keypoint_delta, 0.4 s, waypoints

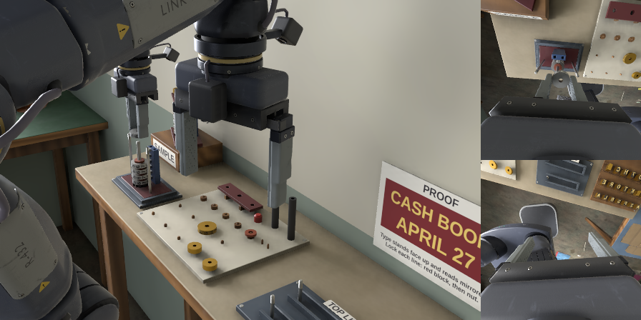R -10 267 556, 0 100 0, 78 0 -62, 110. L -210 428 1122, 0 100 -1, 55 -1 -84, 35. Camera 567, 0 41 91, 100 0 0

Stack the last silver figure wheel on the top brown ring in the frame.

R500500499500500501500500501 L497509506480501531519500472
